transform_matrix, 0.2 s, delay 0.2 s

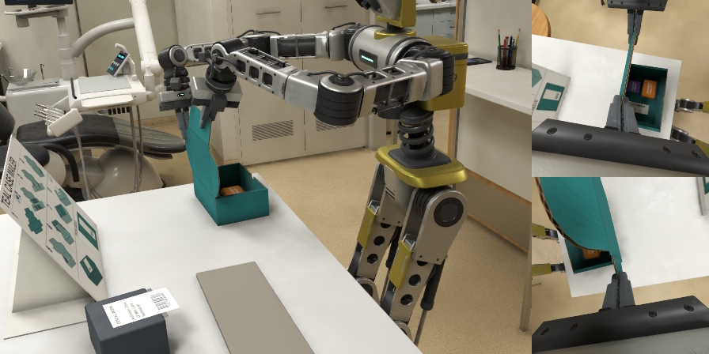R 572 -148 1018, -5 31 -95, 99 11 -1, 2. L 538 33 1098, 25 -47 -84, -97 -14 -21, 2. Base. Camera 700 1446 1502, -19 -91 -36, -97 23 -5
right matrix: -0.104 0.994 -0.046 0.572 0.945 0.113 0.308 -0.148 0.312 -0.011 -0.950 1.018; gripper: 0.002
left matrix: 0.014 -0.967 0.253 0.538 -0.871 -0.136 -0.472 0.033 0.491 -0.214 -0.845 1.098; gripper: 0.002
base: 0.000 0.000 0.000

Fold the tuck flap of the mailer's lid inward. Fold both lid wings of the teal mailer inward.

right matrix: -0.101 0.994 -0.050 0.572 0.945 0.112 0.309 -0.148 0.312 -0.016 -0.950 1.018; gripper: 0.000
left matrix: -0.137 -0.854 0.502 0.525 -0.892 -0.114 -0.438 0.032 0.432 -0.507 -0.746 1.091; gripper: 0.000
